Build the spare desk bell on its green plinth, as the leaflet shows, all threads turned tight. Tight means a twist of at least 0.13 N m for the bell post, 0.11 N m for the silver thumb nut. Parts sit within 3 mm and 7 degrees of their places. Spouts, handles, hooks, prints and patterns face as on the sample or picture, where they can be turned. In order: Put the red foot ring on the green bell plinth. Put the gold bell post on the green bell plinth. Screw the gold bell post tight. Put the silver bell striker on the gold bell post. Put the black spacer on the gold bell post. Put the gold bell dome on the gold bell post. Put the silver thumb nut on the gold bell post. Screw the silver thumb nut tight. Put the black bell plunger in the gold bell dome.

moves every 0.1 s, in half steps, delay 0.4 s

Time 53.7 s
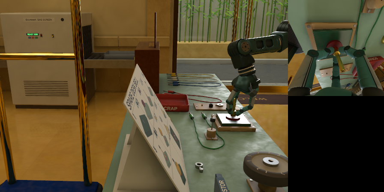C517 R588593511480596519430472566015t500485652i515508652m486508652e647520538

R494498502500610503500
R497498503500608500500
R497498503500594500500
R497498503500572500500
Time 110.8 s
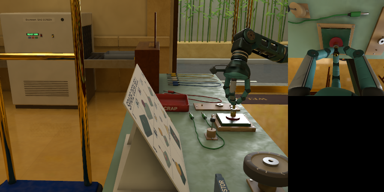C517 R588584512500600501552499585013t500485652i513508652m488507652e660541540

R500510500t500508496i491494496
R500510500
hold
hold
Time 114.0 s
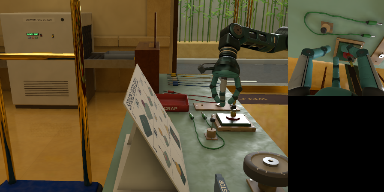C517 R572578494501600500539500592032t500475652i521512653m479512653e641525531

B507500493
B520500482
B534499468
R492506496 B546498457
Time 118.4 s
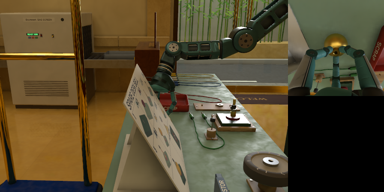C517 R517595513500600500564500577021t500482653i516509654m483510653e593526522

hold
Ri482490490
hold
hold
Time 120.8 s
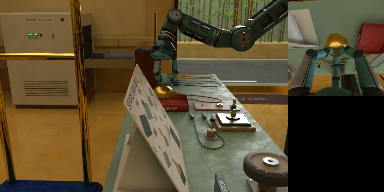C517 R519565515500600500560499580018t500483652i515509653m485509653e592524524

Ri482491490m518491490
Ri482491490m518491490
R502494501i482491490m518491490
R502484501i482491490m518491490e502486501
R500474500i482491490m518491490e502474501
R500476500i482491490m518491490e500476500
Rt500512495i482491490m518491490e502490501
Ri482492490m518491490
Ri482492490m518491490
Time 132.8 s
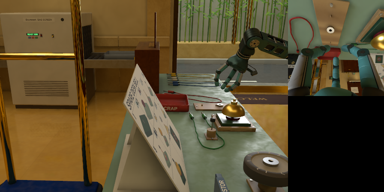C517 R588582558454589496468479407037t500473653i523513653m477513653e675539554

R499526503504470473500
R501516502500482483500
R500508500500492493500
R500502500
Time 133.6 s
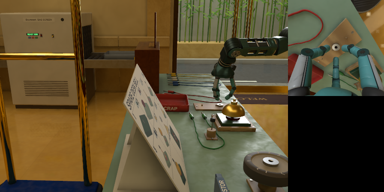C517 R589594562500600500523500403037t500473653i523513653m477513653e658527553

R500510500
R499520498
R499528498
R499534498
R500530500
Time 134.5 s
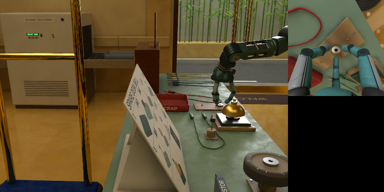C517 R589601562500600500523500403037t500473653i523513653m477513653e655526553

hold
Rt500505500i496498500m504498500
Rt500506500i495497500m505497500
Rt500506500
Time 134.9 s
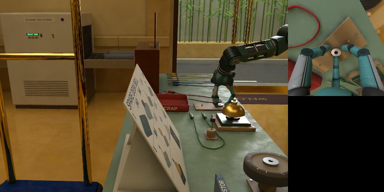C517 R589602562500600500523500403037t500473653i523513653m477513653e655525553

Rt500506500i495497500m505497500
Rt500506500i495497500m505497500
Rt500501500i498499500m501500500
R500504500t500504498i495497497m505497497
Rt500507496i491495495m509495495
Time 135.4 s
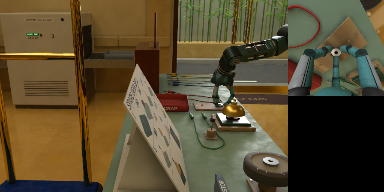C517 R588602562500600500523500403026t500479653i519511653m481511653e655525553

Rt500510495i488493493m512493493
Ri489494494m512493494
hold
Rm511494495
hold
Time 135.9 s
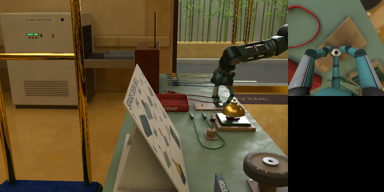C517 R588602562500600500523500403023t500481653i517510652m483510653e655525553

hold
R502490499500498500500
R501474497501496502500
R498454494500484507500
R502442489500470514500
R504434478503454519500
R504434463505440521500
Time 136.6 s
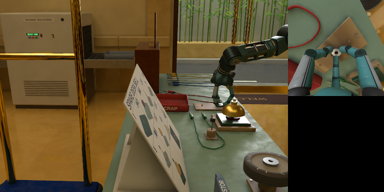C517 R589602562500600500524500403022t500482652i517510652m483510652e656526553

R500442450506432515500
R497452439508428512500
R496462433509426503500
R497472427509426496500
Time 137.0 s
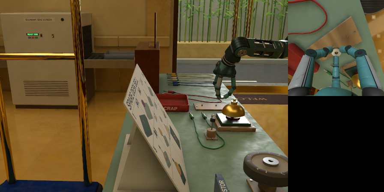C517 R588590559491600500543504410022t500482652i517510652m483510652e667534553

R494474427508430490500
R495478428507436486500
R495484436508446483500
R498490443506458484500
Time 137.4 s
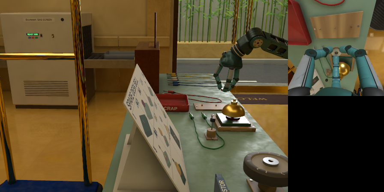C517 R588579547483599498582513445022t500482652i517510652m483510652e675539552

R498494458504474488500
R499498474502484492500
R499498488
hold
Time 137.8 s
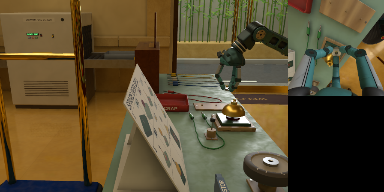C517 R587575531494600499599506489022t500482652i517510652m483510652e670535548

hold
hold
B498500500
B494500500
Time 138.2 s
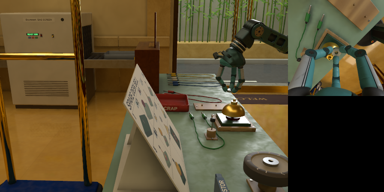C517 R587574525500600500600500504022t500482652i517510652m483510652e665532545

B491500500
hold
hold
hold
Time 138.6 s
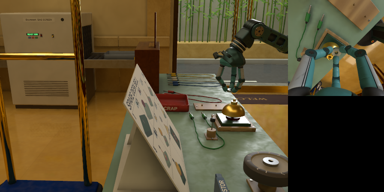C517 R587574525500600500600500503022t500482652i517510652m483510652e665532545

Ri489495495m512494494
hold
hold
hold
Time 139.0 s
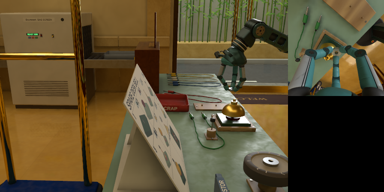C517 R589574528500600500600500503022t500482652i517510652m483510652e667532547

R500498490i489495495
R498500472i489495495
R496500455i489495495
R496502445i489495495
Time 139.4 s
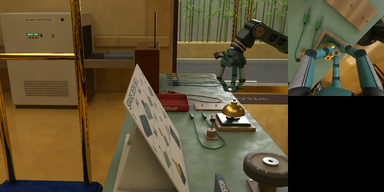C517 R588574526500600500600500503022t500482652i517510652m483510652e667532547

R497502446i489495495
R497502453i489495495
R500508471i489495495
R499512488i489495495
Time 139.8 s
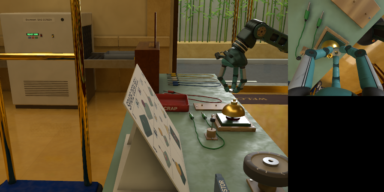C517 R588574520500600500600500503022t500482652i517510652m483510652e665530543

R501510497i489495495
Ri489495495
Ri489495495
Ri489495495m512494494
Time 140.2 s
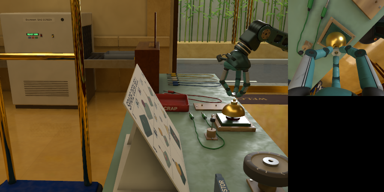C517 R588575512500600500600500503022t500482652i517510652m483510652e664528539

Rt500508497i489496495
R500502500i489496495
R501506502i489496495m512494494
R501508502i489496495m512494494
R500510500i489496495m512494494
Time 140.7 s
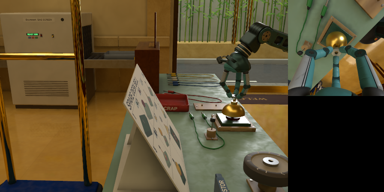C517 R588576511500600500600500503022t500482652i517510652m483510652e664528539

R500510500i489496495m512494494
R500508500i489496495m512494494
R500504500i489496495m512494494
Ri489496495
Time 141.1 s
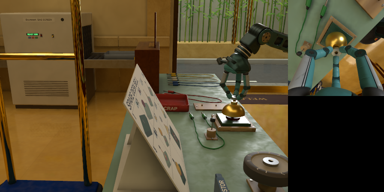C517 R588578512500600500600500503022t500481652i517510652m483510652e665528540

Ri489496495
Ri489496495
Ri489496495
Ri489496495
Ri489496495
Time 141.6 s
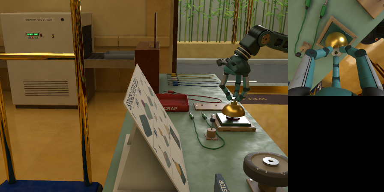C517 R588579512500600500600500503022t500481653i517510652m483510652e665528540

R502502499i489496495
Rt500509496i489496495
Ri489496495
Ri489496495
Ri489496495
R500502500501514497500t500507497i490497497m510495496
R500502500499542491500i491497497m509496496
R500502500497570485500t500506497i492498497m508496496
R498504501494594480500t500505498i493498497m508496497
R499504503489608481500i493498497m507497497
R501504502486612483500i493498497m507497497
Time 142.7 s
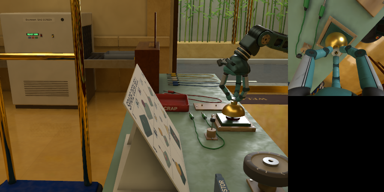C517 R588579512503600499599497489022t500481652i517510652m483510652e663526538

R504504502484612487500i493498497m507497497
R504504502483614490500i493498497m507497497
R504504499487614495500t500504498i493498497m507497497
R505502497493612497500t500504499i493498498
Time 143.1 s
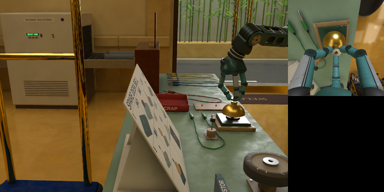C517 R588579512511599488572484433022t500481652i517510652m483510652e655518535

R507502496498612497500i493498497m507497497
R505502494499612498500i493498497m507497497
R504504492499612498500i494498498m506497498
R502504492499612498500i494498498
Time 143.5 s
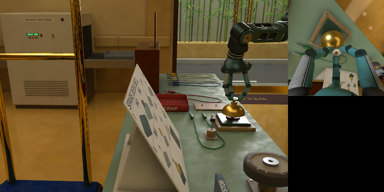C517 R588579513496596473488472405022t500481652i517510652m483510652e649511536

R502502492497612499500i494499498m507497497
R500502493497612499500i494499498m507497497
R497504492497614499500i494499498m507497497
R497502492497614499500i494499498m507497497
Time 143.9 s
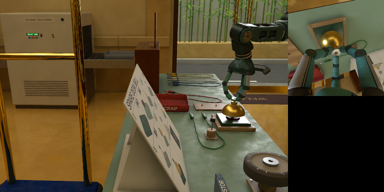C517 R589579512479596482428472437023t500481652i517510652m483510653e649510536

R496502493497612499500i494499498m507497497
R494502495497612499500i494499498m507497497
R495502496498612501500i494499498m507497497
R495502496498612501500i494499498m507497497
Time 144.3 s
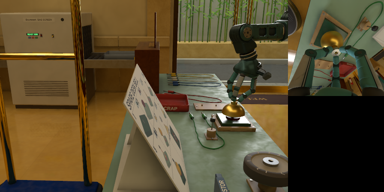C517 R589579511473596507406472521022t500481652i517510652m483510653e648510536

R493502497500612500500i494499498m507497497
R494502499500612500500i494499498m507497497
R494502502498612501500i494499498m507497497
R495502503498612501500i494499498m507497497
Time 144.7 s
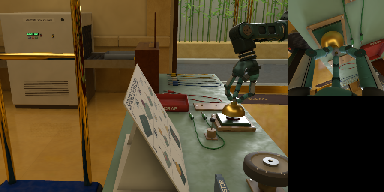C517 R588579511486596524453472584022t500481653i517510652m483510653e648510536

R497502502500602500500i494499498m507497497
R497502502500584500500i494499498m507497497
R498502501500556500500i494499498m507497497
R500502500500526500500i494499498m507497497
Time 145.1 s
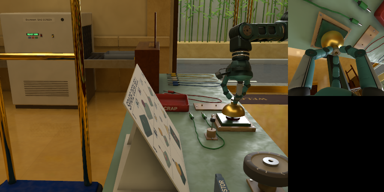C517 R588579511509596526531473591022t500481653i517510652m483510652e649511536

Ri494499498m507497497
Ri494499498m507497497
Ri494499498m507497497
Rt500502499i497499499m504498499
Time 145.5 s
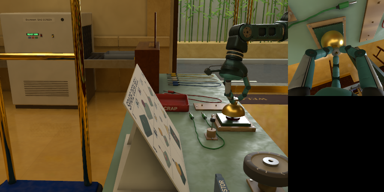C517 R587579511519596519566473570022t500481653i517510652m483510652e649511536

Rt500499500i499500500m501500500
R502502499500496500500i501500500m499500500
R502502499500494500500t500498500i501501500m499501500
R502502499500480500500t500498500i502501500m498501500
R503502498500456500500t500497500i503501500m497502500
R504500499500430500500t500495500i505503500m496502500
R504498499500406500500i503502500
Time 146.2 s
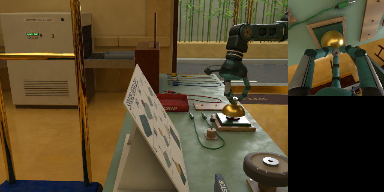C517 R587580511519596520566473570025t500480653i518510653m482511653e649511536

R504500499500394500500
R504500499500390500500
R504500499500388500500
R504498502500388500500
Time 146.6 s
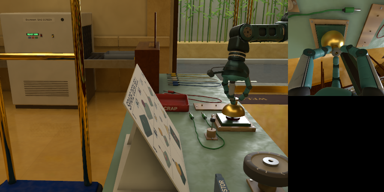C517 R588580511512596525542473587032t500476653i521512653m479512653e649511536

R504498502500388500500
R502500503500390500500
R502500503500390500500
R502500506500390500500
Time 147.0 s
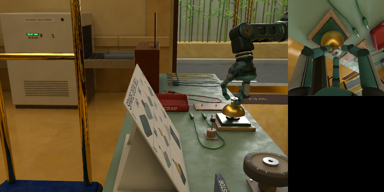C517 R588580511490596526466472590036t500474653i523513653m477513653e649511536

R501500504502388499500
R501500504502388499500
R499498503500388500500
R499500503500390500500
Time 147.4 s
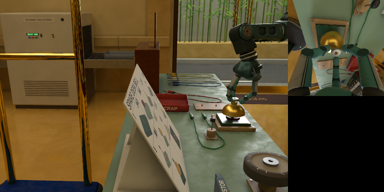C517 R588580511473596507408472526036t500474653i523513653m477513653e648511536

R497500502500390500500
R496500501501388502500
R496500501501388502500
R497502499502388499500
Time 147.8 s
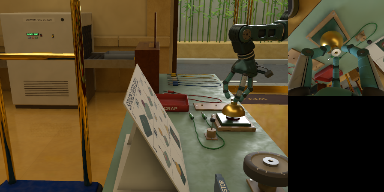C517 R588580512475596487414472458036t500474653i523513653m477513653e648510536

R497500499500388500500
R496500498501388502500
R496500498501390502500
R497498495500390500500
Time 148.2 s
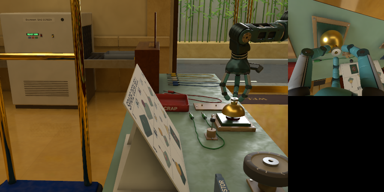C517 R588580512492596473473472408036t500474653i523513653m477513653e648510536

R498500497500390500500
R498500497501388502500
R499500496499398503500
R499500496498416501500
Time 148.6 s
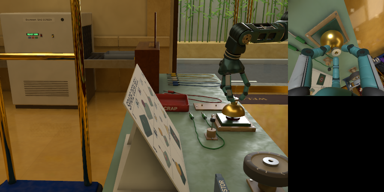C517 R587580512514596476550472418036t500474653i523513653m477513653e648510536

R500500500500444500500
R500500500500476500500
R500500500
R501500502500500500500
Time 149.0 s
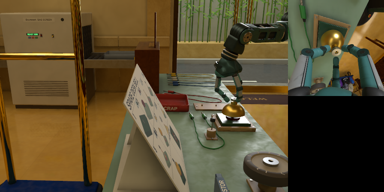C517 R587580511527596496595473486036t500474653i523513653m477513653e649511536

hold
hold
hold
Rt500503500i497498500m503498500
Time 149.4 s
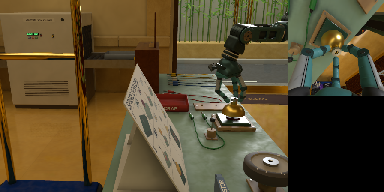C517 R587580511527596501596473503036t500474653i523513653m477513653e649511536

Rt500506500i495497500m505497500
R500500500500502500500i495497500m505497500
R500500500500504500500t500506500i495497500m506497500
R500500500500506500500t500503500i499499500m506497500
R500500500500512500500t500502499i497498499m503499499
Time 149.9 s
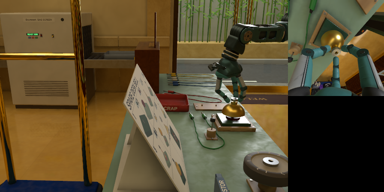C517 R587580512527596501596473503030t500477653i520512653m479512653e649512536

R501500502500532500500t500505497i492495496m507496496
R501502502500558500500t500508496i488493494m510494494
R502500503500584500500i489494495
R502500503500600500500i489494495
